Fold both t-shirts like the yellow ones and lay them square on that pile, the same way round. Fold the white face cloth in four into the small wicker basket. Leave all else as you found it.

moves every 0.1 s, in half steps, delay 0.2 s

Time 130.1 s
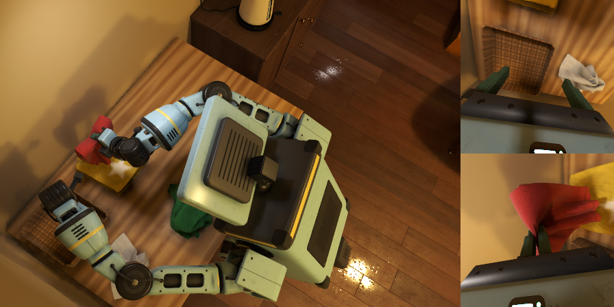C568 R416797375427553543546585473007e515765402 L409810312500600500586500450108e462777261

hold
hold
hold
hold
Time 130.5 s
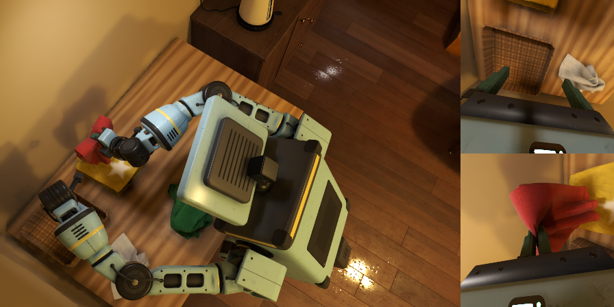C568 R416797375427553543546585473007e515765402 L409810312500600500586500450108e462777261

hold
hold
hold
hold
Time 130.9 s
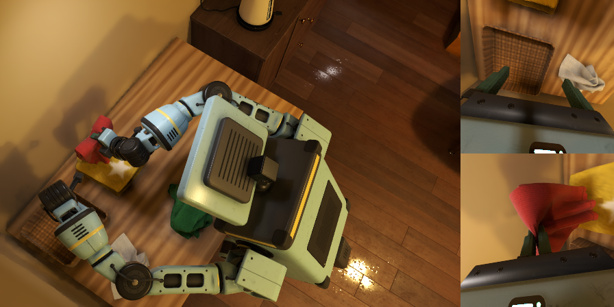C568 R416797375427553543546585473007e515765402 L409810312500600500586500450108e462777261

hold
hold
hold
hold
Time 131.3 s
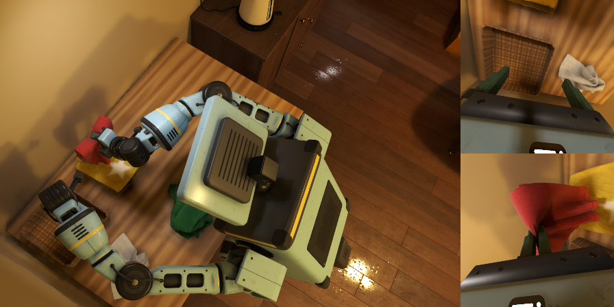C568 R416797375427553543546585473007e515765402 L409810312500600500586500450108e462777261

hold
hold
hold
hold
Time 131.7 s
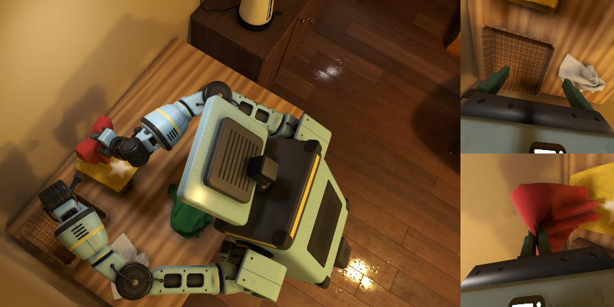C568 R416797375427553543546585473007e515765402 L409810312500600500586500450108e462777261

hold
hold
hold
hold
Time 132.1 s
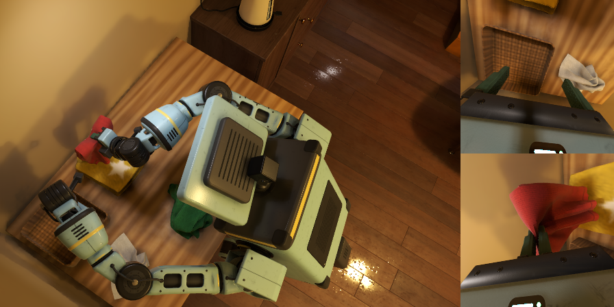C568 R416797375427553543546585473007e515765402 L409810312500600500586500450108e462777261

B495498498
B486494496
B476490493
B466486490
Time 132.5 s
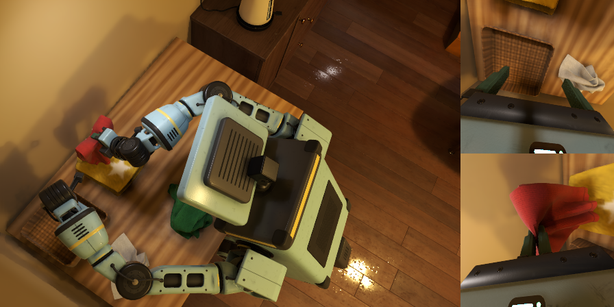C568 R417797376427553543546585473007e515765402 L409810312500600500586500449108e462777262

B458483488
B452480486
B446478484
B441477483
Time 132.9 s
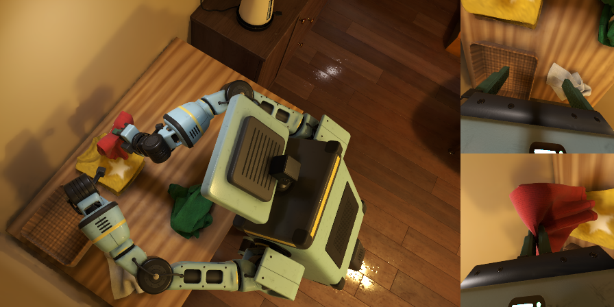C568 R436797381428553545545585471007e533765404 L427810318500600500585500447108e475777265

B438476482
B437475482
B438475482
B441476482
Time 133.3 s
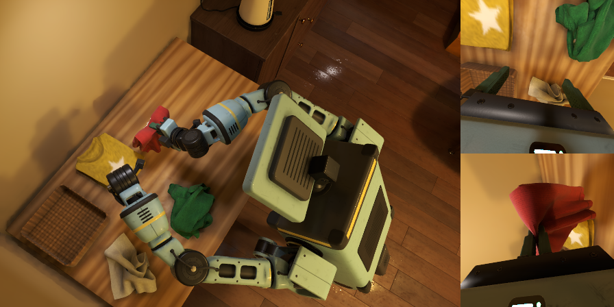C568 R467797388431553549543585469007e564765406 L455810326500600500582500442108e500777270

B444478483
B450480485
B456482487
B464485490
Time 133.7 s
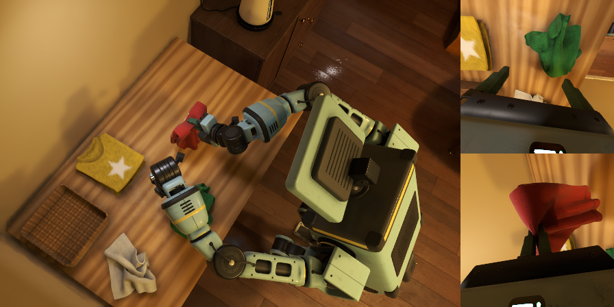C568 R499797394433553552541585467007e597765407 L483809333500600500579500438108e525777275

B473488492
B482492495
B492497497
hold
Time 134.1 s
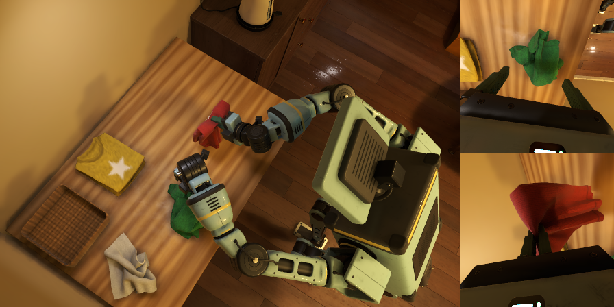C568 R517797397435553554540585466007e617765407 L500809336500600500577500436108e542777277

hold
hold
hold
hold
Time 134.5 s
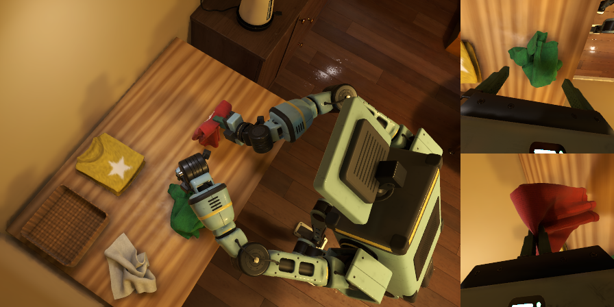C568 R517797397435553555541585466007e620765407 L500810336500600500577500436108e544777277

hold
hold
hold
hold
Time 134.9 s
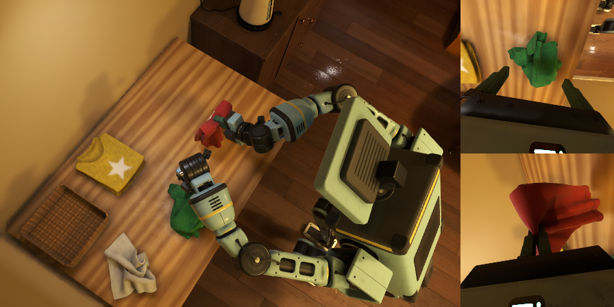C568 R518797397435553555540585466007e620765407 L500810336500600500577500436108e544777277

hold
hold
hold
hold
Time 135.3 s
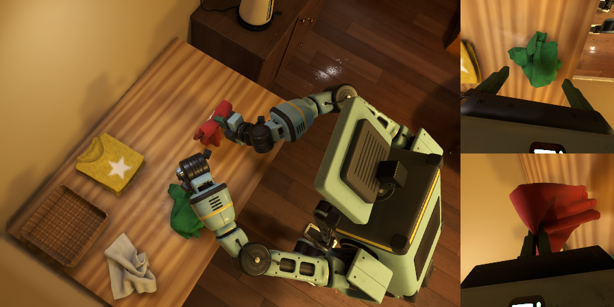C568 R518797397435553555540585466007e620765407 L500810336500600500576500436108e544777277

hold
hold
hold
hold
